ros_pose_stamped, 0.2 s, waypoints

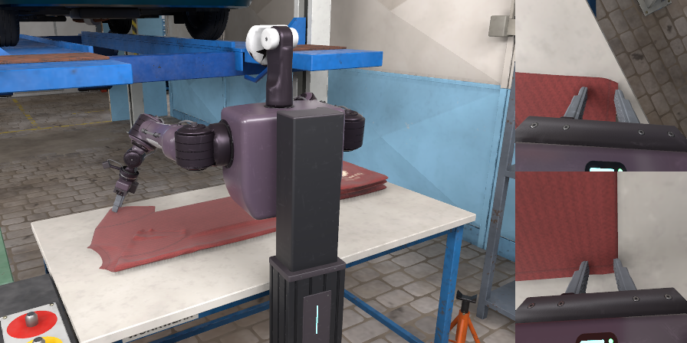R 634 -166 14, 0 0 -100, 99 13 0, 39. L 690 357 17, 17 35 -92, 91 -42 0, 43. Base. Camera -1063 557 681, 87 -39 -30, -41 -91 0
right_pose: {position: {x: 0.6339, y: -0.1657, z: 0.0143}, orientation: {x: -0.660, y: -0.751, z: 0.000, w: 0.001}}
right_gripper: {position: 0.0386}
left_pose: {position: {x: 0.6904, y: 0.3575, z: 0.0170}, orientation: {x: -0.825, y: -0.530, z: -0.168, w: 0.106}}
left_gripper: {position: 0.0429}
base: {forward: 0.0000, left: 0.0000, turn_left: 0.000}

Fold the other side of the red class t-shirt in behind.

right_pose: {position: {x: 0.6306, y: -0.1662, z: 0.0106}, orientation: {x: -0.660, y: -0.751, z: 0.002, w: -0.001}}
right_gripper: {position: 0.0287}
left_pose: {position: {x: 0.6853, y: 0.3592, z: 0.0130}, orientation: {x: -0.825, y: -0.529, z: -0.167, w: 0.107}}
left_gripper: {position: 0.0327}
base: {forward: -0.0001, left: -0.0001, turn_left: 0.000}
